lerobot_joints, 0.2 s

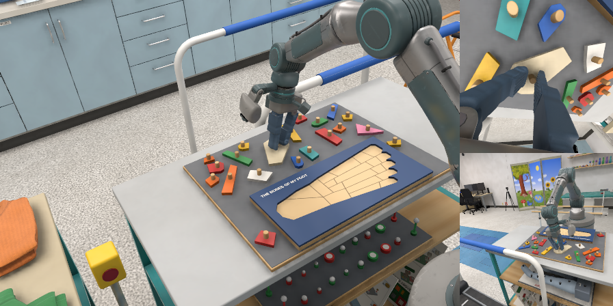R joints 3 43 79 16 60 -17, 670 28 833, -3 23 -97, -10 97 24, 17. Torso joints 54. Base. Camera -133 571 1508, 73 -36 -58, -51 -85 -11
{"j1.pos": 2.7, "j2.pos": 43.5, "j3.pos": 79.4, "j4.pos": 15.6, "j5.pos": 60.0, "j6.pos": -17.0, "grip.pos": 19, "t1.pos": 54.3, "forward.pos": 0.0, "left.pos": 0.0, "turn_left.pos": 0.0}

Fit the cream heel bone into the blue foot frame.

{"j1.pos": 2.7, "j2.pos": 43.6, "j3.pos": 79.4, "j4.pos": 15.6, "j5.pos": 60.0, "j6.pos": -17.0, "grip.pos": 11, "t1.pos": 54.2, "forward.pos": 0.1, "left.pos": -0.1, "turn_left.pos": 0.0}
